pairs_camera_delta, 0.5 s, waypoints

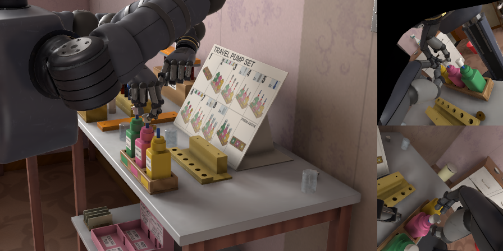R -102 -32 1343, 0 95 32, 67 24 -71, 30, tips 15 24 124, 24 70 125, 6 69 125, -10 40 65, -21 39 59. L -49 -86 1472, -11 99 -3, 23 6 97, 0, tips 33 -78 95, 29 -110 121, 5 -41 64, -10 -38 59, -22 -37 55. Base. Camera 1413, 1 -94 -34

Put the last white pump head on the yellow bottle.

R: position x=+0 y=-16 z=-6 rotation rx=-0.1 ry=+0.0 rz=+0.0 grip=+1 thumb thumb_x=+0 thumb_y=+0 thumb_z=+0 index index_x=-1 index_y=+0 index_z=+0 middle middle_x=+0 middle_y=+0 middle_z=+0 ring ring_x=+0 ring_y=+1 ring_z=+1 little little_x=+0 little_y=+0 little_z=+1 | L: position x=+0 y=-1 z=+0 rotation rx=-0.1 ry=+0.1 rz=+0.0 thumb thumb_x=+1 thumb_y=-1 thumb_z=+0 index index_x=+0 index_y=+0 index_z=+0 middle middle_x=+0 middle_y=+0 middle_z=+0 ring ring_x=+0 ring_y=+0 ring_z=+0 little little_x=+0 little_y=+0 little_z=+0 | base forward=+0 left=+0 turn_left=+0.0
